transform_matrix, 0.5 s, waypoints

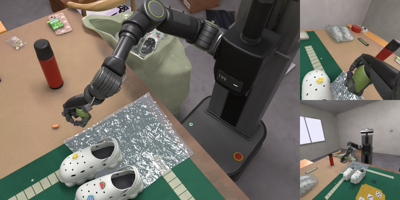R 629 -266 141, 33 18 -92, 20 -97 -12, 4, tips 18 35 97, 22 61 96, 6 50 68, -12 47 61, -26 44 56. Camera 878 260 982, -46 -39 -80, -65 76 1
matrix: 0.921 0.201 0.334 0.629 0.146 -0.973 0.181 -0.266 0.361 -0.118 -0.925 0.141; gripper: 0.004; thumb: 0.018 0.035 0.097; index: 0.022 0.061 0.096; middle: 0.006 0.050 0.068; ring: -0.012 0.047 0.061; little: -0.026 0.044 0.056

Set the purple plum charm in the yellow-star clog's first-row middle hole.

matrix: 0.839 0.488 0.238 0.674 0.399 -0.852 0.339 -0.199 0.369 -0.190 -0.910 0.127; gripper: 0.002; thumb: 0.018 0.037 0.096; index: 0.022 0.060 0.096; little: -0.026 0.045 0.056
